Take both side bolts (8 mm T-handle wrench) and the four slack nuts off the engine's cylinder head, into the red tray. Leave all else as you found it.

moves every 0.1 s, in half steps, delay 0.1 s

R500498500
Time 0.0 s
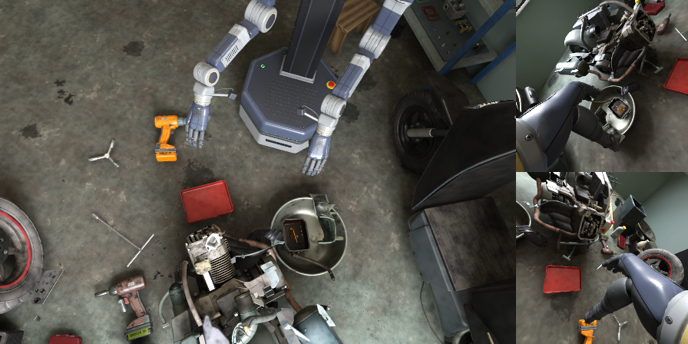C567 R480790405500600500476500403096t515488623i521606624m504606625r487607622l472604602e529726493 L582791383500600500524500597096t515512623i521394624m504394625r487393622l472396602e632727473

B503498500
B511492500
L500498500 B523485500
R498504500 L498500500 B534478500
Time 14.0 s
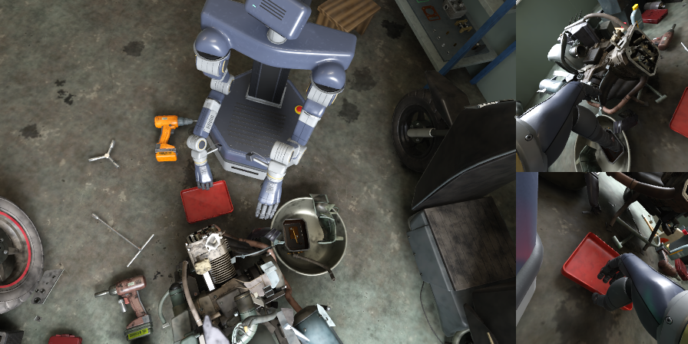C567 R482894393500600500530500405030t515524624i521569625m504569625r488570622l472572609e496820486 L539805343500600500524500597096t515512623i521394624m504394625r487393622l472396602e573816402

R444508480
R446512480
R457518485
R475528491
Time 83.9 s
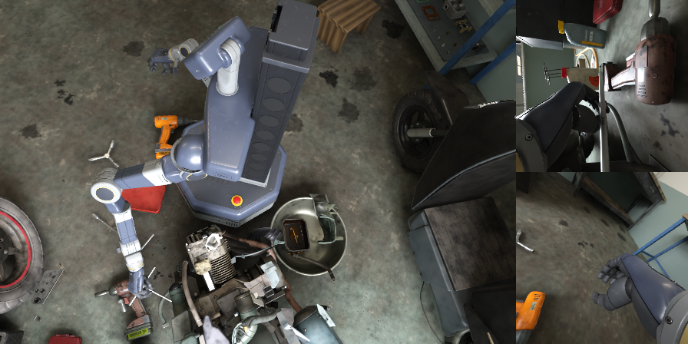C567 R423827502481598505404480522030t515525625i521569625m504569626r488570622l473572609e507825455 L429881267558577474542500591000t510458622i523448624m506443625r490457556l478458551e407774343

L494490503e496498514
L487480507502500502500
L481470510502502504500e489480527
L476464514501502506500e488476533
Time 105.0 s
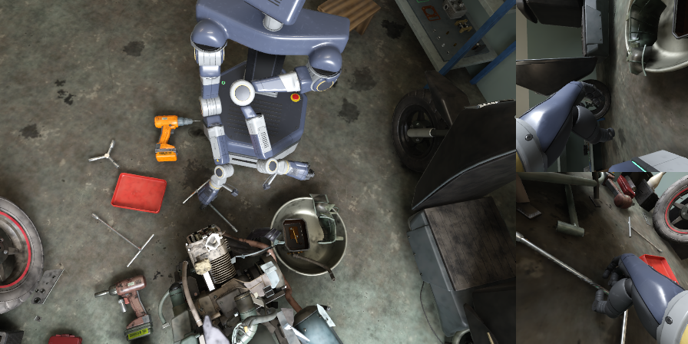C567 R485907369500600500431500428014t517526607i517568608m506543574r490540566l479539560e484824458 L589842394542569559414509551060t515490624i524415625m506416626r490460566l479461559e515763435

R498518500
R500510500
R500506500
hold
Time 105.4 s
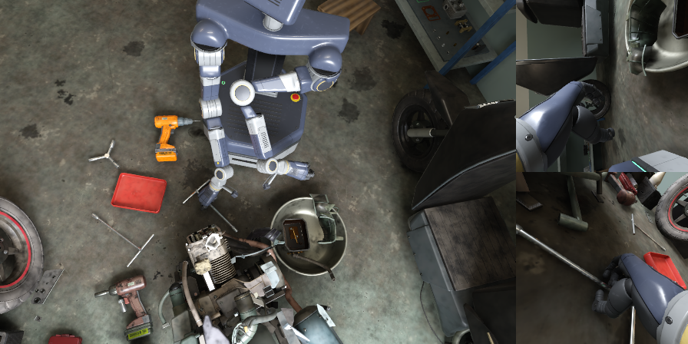C567 R485911369500600500430500428014t517526607i517568608m506543574r490540566l479539560e484824456 L589842394542569559414509551060t515490624i524415625m506416626r490460566l479461559e515763435

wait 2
Rt500505500i500496501
hold
Ri500495501
Ri501495500
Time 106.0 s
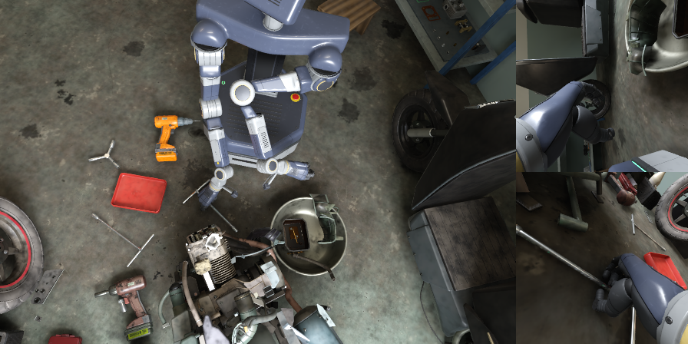C567 R485911369500600500430500428010t517529607i517566608m506543574r490540566l479539560e484824455 L589842394542569559414509551060t515490624i524415625m506416626r490460566l479461559e515763435

Rt501501500i501495500
Rt501502500i501495500
Rt500503500i500495500
Ri500495500
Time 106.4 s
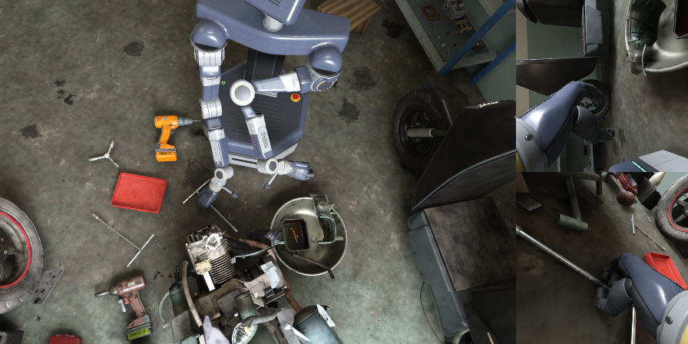C567 R485911368500600500430500428006t518532607i518561608m506543574r490540566l479539560e484824455 L589842394542569559414509551060t515490624i524415625m506416626r490460566l479461559e515763435

Rt500503500i501495500
Rt500503500i501495500
Rt500498500i501495500
Rt500498499i500499500
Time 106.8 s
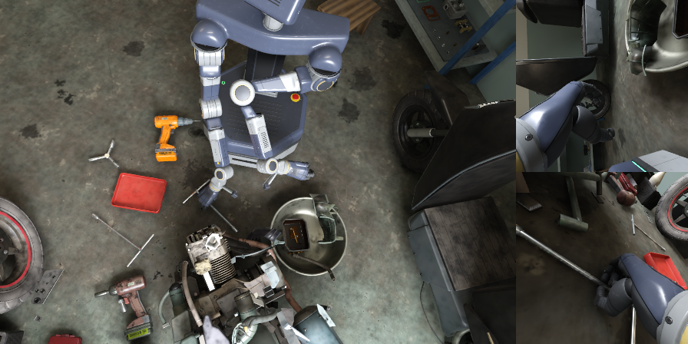C567 R485911368500600500431500428000t518535607i519557608m506543574r490540566l479539560e484824455 L589842394542569559414509551060t515490624i524415625m506416626r490460566l479461559e515763435

Rt500502498i500498498m500500499l500500499
Rt500505497i500496497m500500497r500500497l500500497
Rt500504498
Rm500500497r500500497l501500497
Rm500500497r500500497
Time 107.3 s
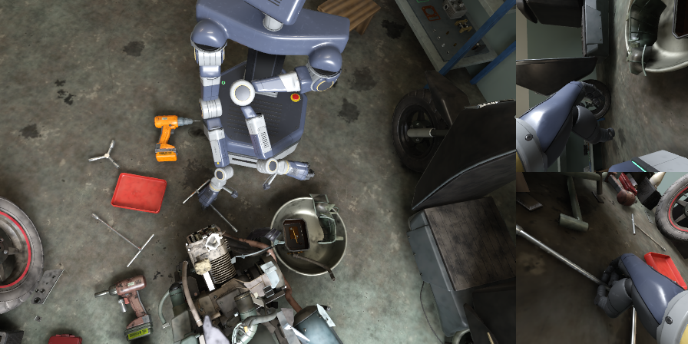C567 R485912369500600500431500428000t518535605i519556607m506543572r490540564l479540557e484824455 L589842394542569559414509551060t515490624i524415625m506416626r490460566l479461559e515763435

R500500502m500500497r500500497l501501498
Rt501503499i501496499m500500497r500500497l500500498
R500498502t501506498i501493498m500500497r500500497l500500498
R500496502t501511495i502489495m500500497r499501498l500500498
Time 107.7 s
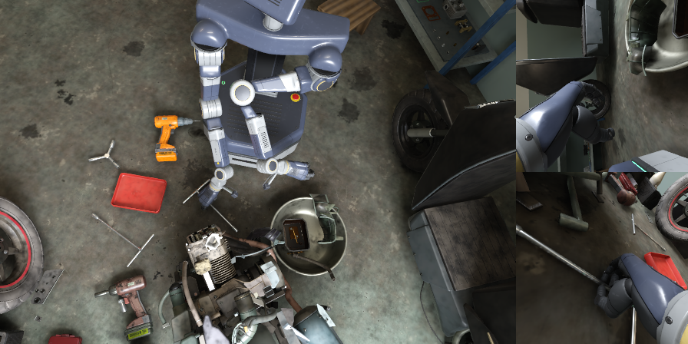C567 R485912369500600500431500428000t518535605i519556607m506543568r491540560l479540555e484824455 L589842394542569559414509551060t515490624i524415625m506416626r490460566l479461559e515763435

R500492500m500500497r499501498l500501498
R500488500t501512494i502489494m500501498
R500480498m500501498r500501498l500501498
R500472498t501512494i502488493
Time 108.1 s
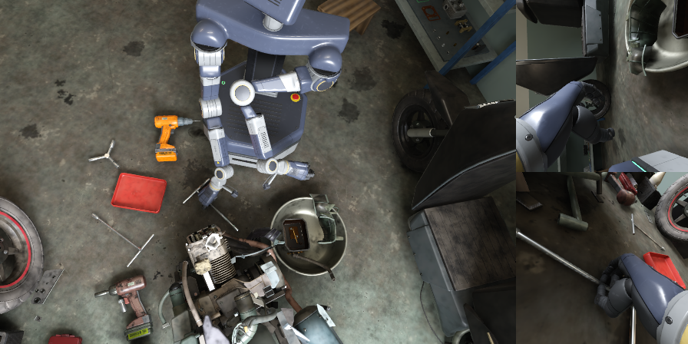C567 R485911369500600500431500428000t518536606i520554608m506544564r490541558l478541552e484824456 L589842394542569559414509551060t515490624i524415625m506416626r490460566l479461559e515763435

R500460498m500501499r500502499l500501499
R500450500
R500442498
R500436500
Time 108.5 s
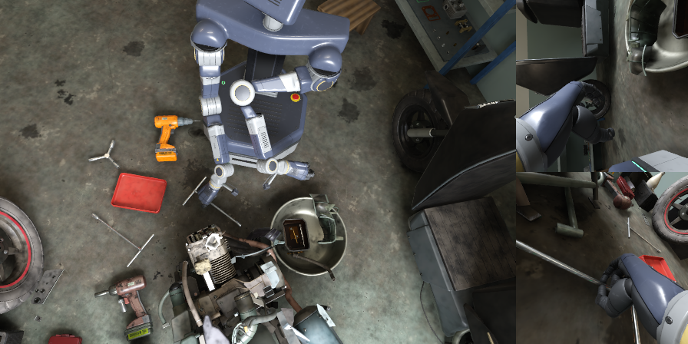C567 R485903369500600500430500428000t516537606i519554608m506545563r490542556l478542551e483824460 L589842394542569559414509551060t515490624i524415625m506416626r490460566l479461559e515763435

R500432500
R500436500
R500448498
R500464500
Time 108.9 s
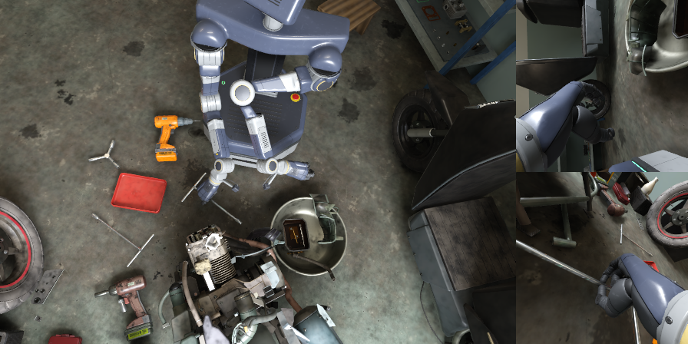C567 R485889369500600500431500428000t516537606i519554608m506545563r490543556l478542551e483825464 L589842394542569559414509551060t515490624i524415625m506416626r490460566l479461559e515763435

R500478500
hold
hold
hold
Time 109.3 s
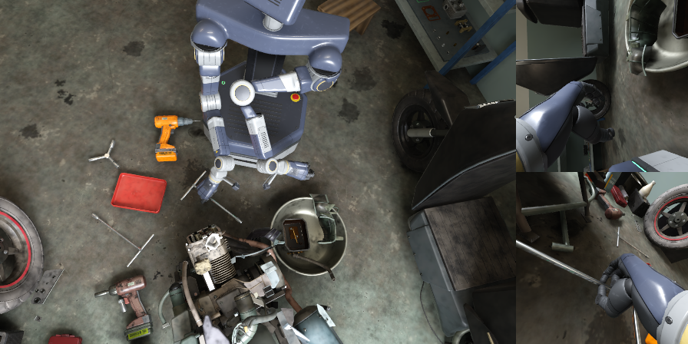C567 R485884369500600500431500428000t516537606i519554608m506545563r490543556l478542551e483825464 L589842394542569559414509551060t515490624i524415625m506416626r490460566l479461559e515763435

hold
L502498500
L504496498498498500500
L509492495498498498500e502510500
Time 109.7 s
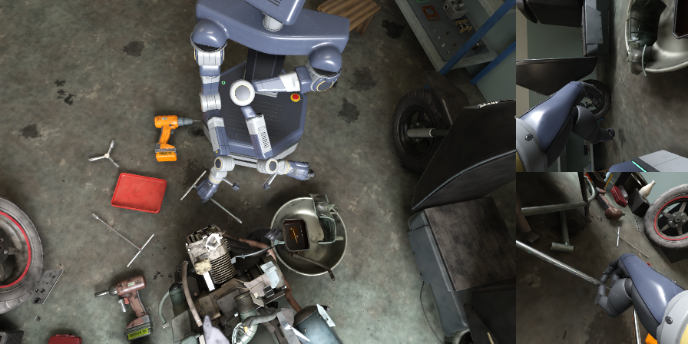C567 R485884369500600500431500428000t516537606i519554608m506545563r490543556l478542551e483825464 L589842394542569559414509551060t515490624i524415625m506416626r490460566l479461559e515763435

L513488493496498498500e502512502
L515486492496496498500e502512500
L517484490496496498500e504516496
L519480488494496495500e504518500
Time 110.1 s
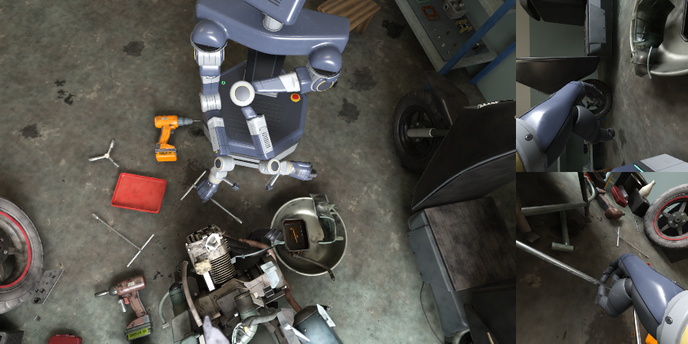C567 R485884369500600500431500428000t516537606i519554608m506545563r490543556l478542551e483825464 L591840393542570558413511549060t515490624i524415625m506416626r490460566l479461559e515764435

Rt503511495i503488491 L519476488492494495500e504518500
L522474486492494495500e506524501
L522472482492494497500e506524501
L522468482490494497500e508526501
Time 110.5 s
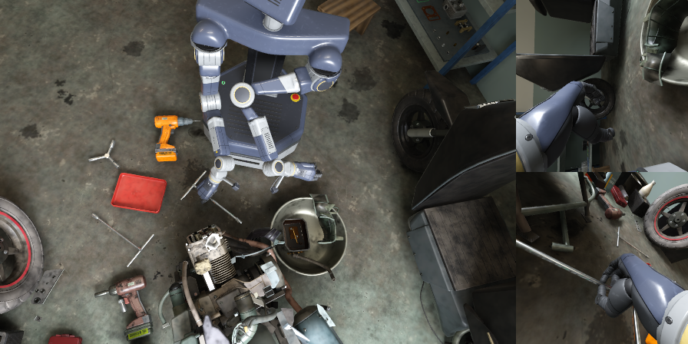C567 R485884369500600500431500428000t517537606i519554608m506545563r490543556l478542551e483825464 L596835389542571556412516545060t515490624i524415625m506416626r490460566l479461559e516769435

L522466480489496495500e508526501
L522464480489496495500e510532501
L519460478488496497500e512534501
L515458475488498499500e514536502
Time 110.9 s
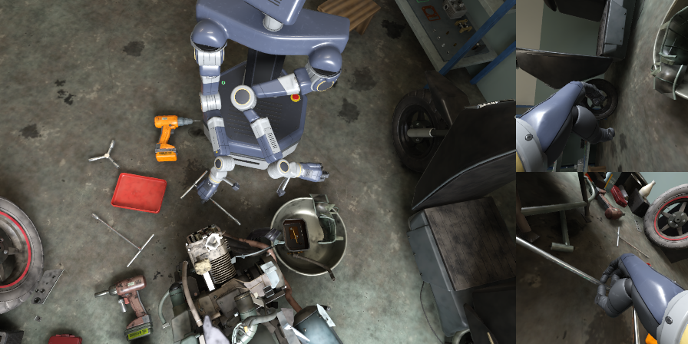C567 R485884369500600500431500428000t517537606i519554608m506545563r490543556l478542551e483825464 L600828385542574552411522540060t515490624i524415625m506416626r490460566l479461559e518774435

L513458475486500500500e516536502
L509456475484500500500e518538502
L503454472484502500500e520540502
L497454472486506500500e522542502
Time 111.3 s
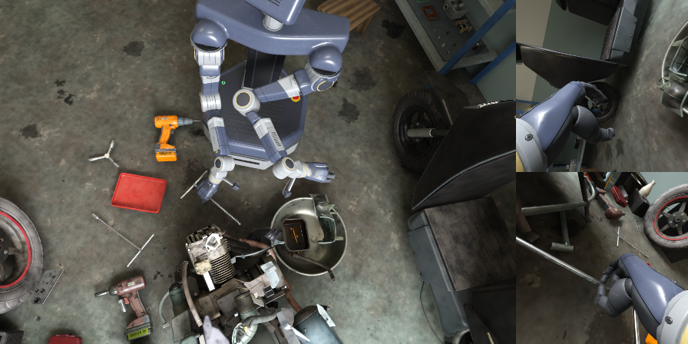C567 R485884369500600500431500428000t517537606i519554608m506545563r490543556l478542551e483825464 L603819379542579545411527536060t515490624i524415625m506416626r490460566l479461559e521782436

L491454471486510502500e522542502
L483454470485514504500e526542503
L477454471485516504500e528542503
L469454472486520502500e532542503
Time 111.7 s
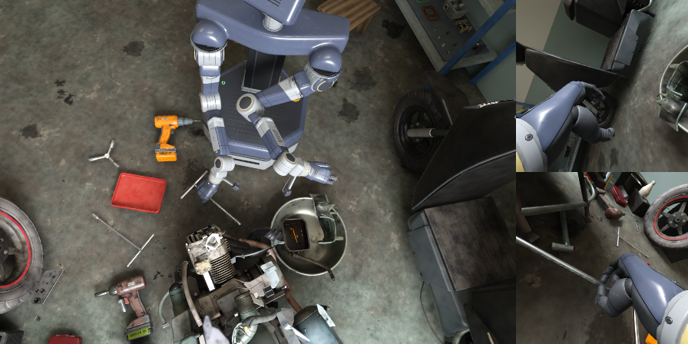C567 R485884369500600500431500428000t517537606i519554608m506545563r490543556l478542551e483825464 L601809372543584532413529539060t515490624i524415625m506416626r490460566l479461559e526791436

L461456472488526503500e534542506
L452460475492530503500e536542504
L444462476492534501500e538542502
L440464479492536495500e542542503
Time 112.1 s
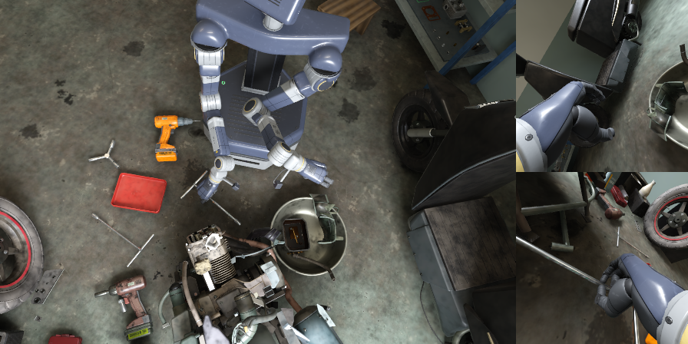C567 R485884369500600500431500428000t517537606i519554608m506545563r490543556l478542551e483825464 L592800365546587517421531552060t515490624i524415625m506416626r490460566l479461559e534801438

L442466482495536487500e548542503
L448468480495534475500e554542500
L454468479490528463500e561542499
L460468476481522450500e568542499
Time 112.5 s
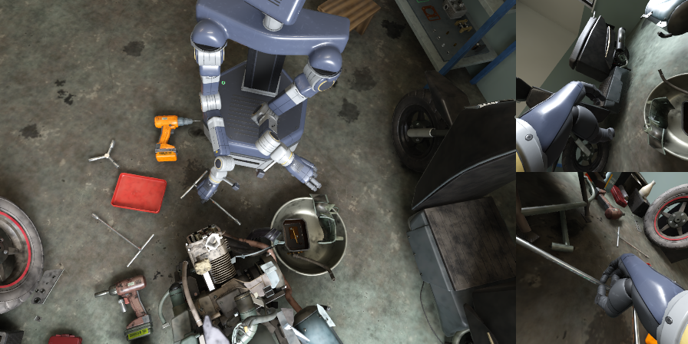C567 R485884369500600500431500428000t517537606i519554608m506545563r490543556l478542551e483825464 L580792360557582499441541570060t515490624i524415625m506416626r490460566l479461559e544810438

L465468470475518437500e578542501
L459470467466518424500e584540503
L447474468457524417500e589536510
L434480475453534418500e589530516
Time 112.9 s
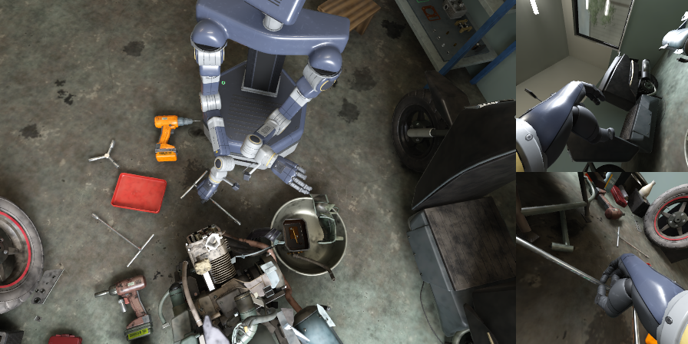C567 R485884369500600500431500428000t517537606i519554608m506545563r490543556l478542551e483825464 L572784352586545477479573566060t515490624i524415625m506416626r490460566l479461559e560819438

L426488482454544425500e582522521
L425492488459550435500e570516522
L430490492466554446500e558510522
L440490495473554455500e546506521
